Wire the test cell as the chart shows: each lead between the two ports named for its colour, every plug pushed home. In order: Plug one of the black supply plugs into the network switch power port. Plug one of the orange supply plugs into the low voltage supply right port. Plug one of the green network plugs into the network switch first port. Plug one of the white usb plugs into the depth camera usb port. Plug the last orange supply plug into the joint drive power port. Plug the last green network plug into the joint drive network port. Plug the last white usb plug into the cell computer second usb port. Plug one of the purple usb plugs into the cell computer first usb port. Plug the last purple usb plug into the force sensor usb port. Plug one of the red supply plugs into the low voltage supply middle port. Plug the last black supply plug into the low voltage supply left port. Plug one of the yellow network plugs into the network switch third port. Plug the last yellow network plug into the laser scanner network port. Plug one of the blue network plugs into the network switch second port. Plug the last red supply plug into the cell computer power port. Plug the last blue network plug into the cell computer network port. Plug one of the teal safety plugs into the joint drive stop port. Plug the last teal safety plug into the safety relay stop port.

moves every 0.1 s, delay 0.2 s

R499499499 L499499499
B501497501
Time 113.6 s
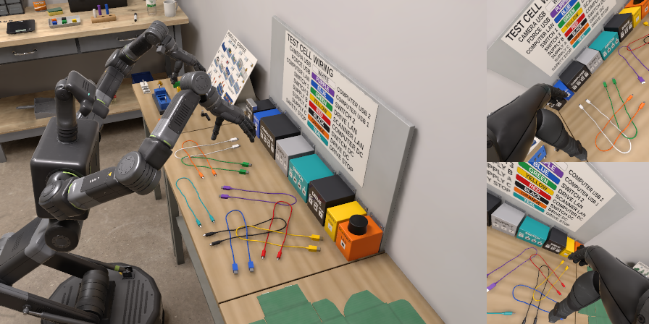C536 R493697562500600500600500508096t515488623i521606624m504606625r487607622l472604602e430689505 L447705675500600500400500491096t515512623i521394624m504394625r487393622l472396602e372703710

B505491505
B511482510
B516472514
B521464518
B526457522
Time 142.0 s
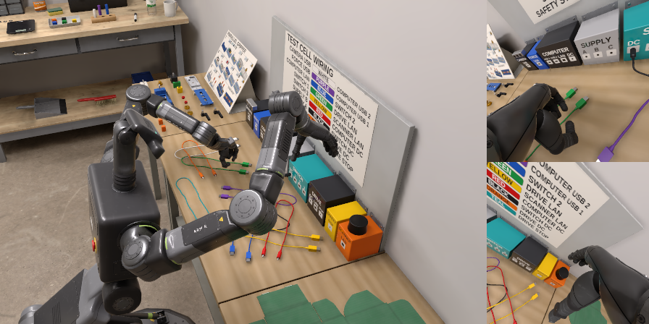C536 R553697538500600500593500536096t515488623i521606624m504606625r487607622l472604602e507690465 L487774630512599491443500418010t517471606i517435608m506456574r490460566l479461559e395717650

L479501513501520501500
L479502514501520501500
L478502514501521501500
L478502513502521501500
L479502512502520500500
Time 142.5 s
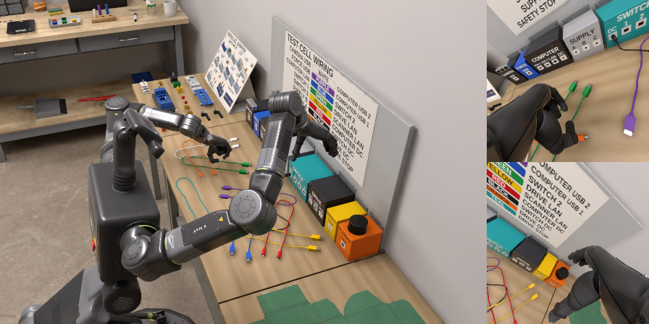C536 R553697538500600500593500536096t515488623i521606624m504606625r487607622l472604602e507690465 L477775637507599490418500443010t517471606i517435608m506456574r490460566l479461559e374729648

L483502510501516500500
L487501507501512501500
L494500504501507501500
L498499500
hold
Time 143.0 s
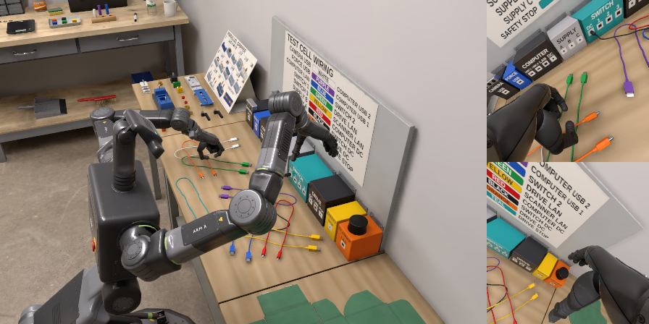C536 R553697538500600500593500536096t515488623i521606624m504606625r487607622l472604602e507690465 L468777642503599490406500467010t517471606i517435608m506456574r490460566l479461559e365735645

hold
hold
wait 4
L500503495t500498499i500502499
L502508492500499500500t500492497i501507497m500500498r500500498l500500499
L504516488500498500500t500498499i500502499m500501500r500500501l501500500
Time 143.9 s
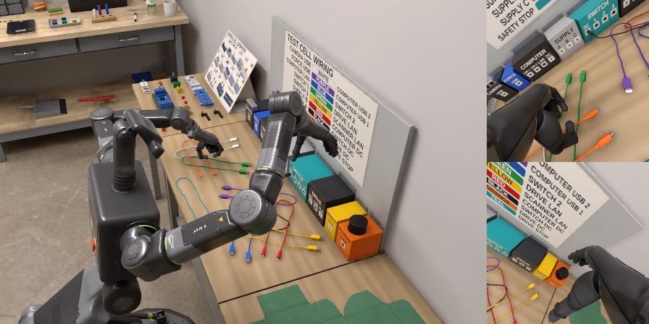C536 R553697538500600500593500536096t515488623i521606624m504606625r487607622l472604602e507690465 L468777642503599490405500468010t517471606i517435608m506456574r490460566l479461559e365735645

L505521486t501493497i501507497m500500498r500500499l500500499
L504522486500498499500t500502502i500498502m500500501r500500501l500500501
L503519488t500499500i500503500r500500499l501500500
L502515492t499504502i499497502r500500501l500500501
L501512495500500500500t500502501
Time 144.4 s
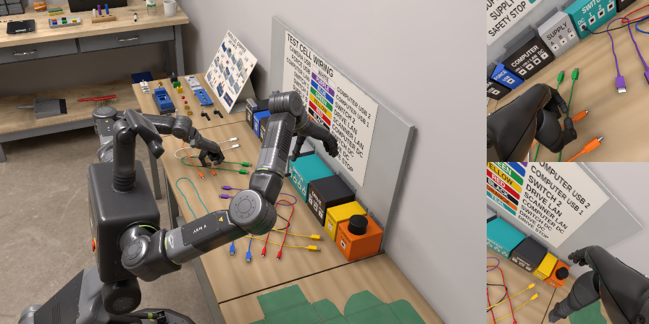C536 R553697538500600500593500536096t515488623i521606624m504606625r487607622l472604602e507690465 L470786637504599490406500466002t518465605i518440606m507456573r490460565l478461559e368733646

L500508497
L500506498
hold
hold
hold
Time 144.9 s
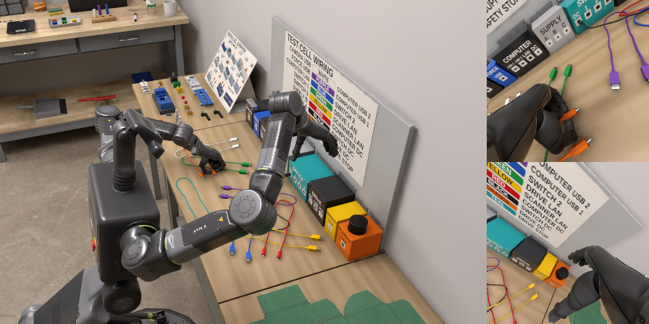C536 R553697538500600500593500536096t515488623i521606624m504606625r487607622l472604602e507690465 L471791635504599490406500466005t518468606i518438608m507456574r490460566l478461560e369733647

Lt500495500i501505500
hold
hold
Lt500498498i500503498
Lt501490493i502511493m500500498r500500497l501500498
Lt503482488i504517488m500500497
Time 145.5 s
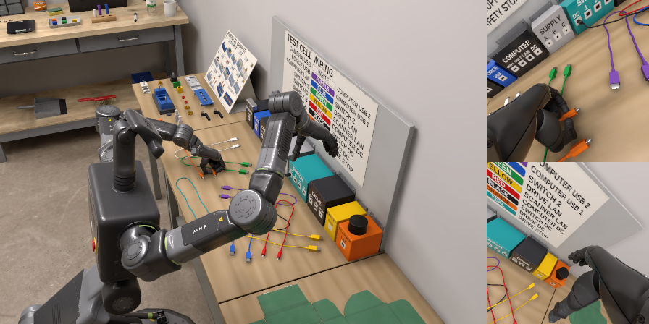C536 R553697538500600500593500536096t515488623i521606624m504606625r487607622l472604602e507690465 L471791635504599490406500466001t518465607i519441608m507456574r490460566l478461560e369733647

L499498499t503480488i504518488m500500497r500500497l501499497
L499496499i504519488m500500497r500500497l501500497
L500492499m500500497r500500497
L500488498m500500497r500500497l500500498
L500481498m500500497r500500497l500500498
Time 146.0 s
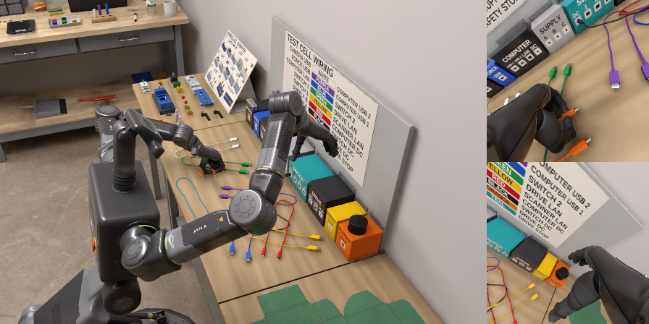C536 R553697538500600500593500536096t515488623i521606624m504606625r487607622l472604602e507690465 L471791635504599490406500465000t518463604i519443607m507456570r490460562l479461556e369733646

L499474499
L499473499i504519487m500500497r500499497l500499498
L499478499
L500486499m500500497l500499498
L500493499
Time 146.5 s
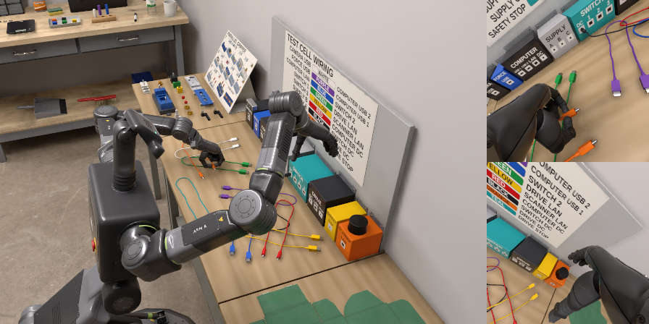C536 R553697538500600500593500536096t515488623i521606624m504606625r487607622l472604602e507690465 L471781635504599490406500465000t518463605i519443607m507456565r490459558l479460553e368733646

Lm500499498r499499499l500499499
hold
hold
Lr500498499
hold
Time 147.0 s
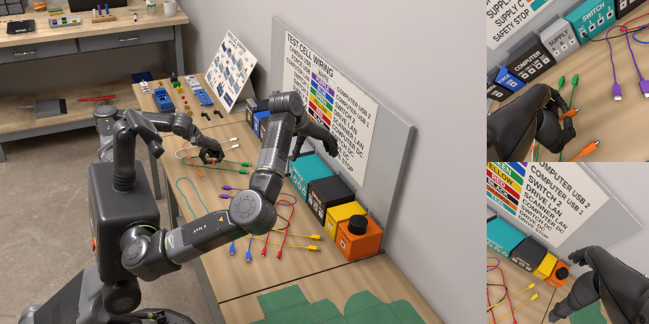C536 R553697538500600500593500536096t515488623i521606624m504606625r487607622l472604602e507690465 L471779635504599490406500466000t518463605i519443607m507455563r490458556l478459551e368732646

hold
hold
hold
hold
L503499498500496500500
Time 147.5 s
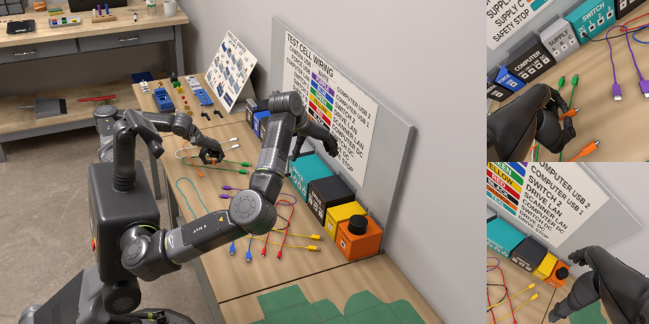C536 R553697538500600500593500536096t515488623i521606624m504606625r487607622l472604602e507690465 L471779635504599490406500466000t518463605i519443607m507455562r490457556l478458551e368732646

L508498497499492500500
L514498495499487501500
L519498494498482501500
L522498493498479501500
L522497494498479501500
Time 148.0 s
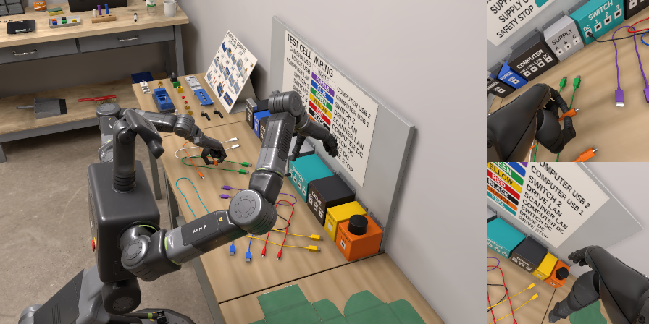C536 R553697538500600500593500536096t515488623i521606624m504606625r487607622l472604602e507690465 L475779634504599489411499454000t518463605i519443607m507455562r490457556l478458551e376729649

L521497494498479500500
L521497494498479500500
L522497493498479500500
L522497493498479500500e542484499
L522498493498479500500e541484496
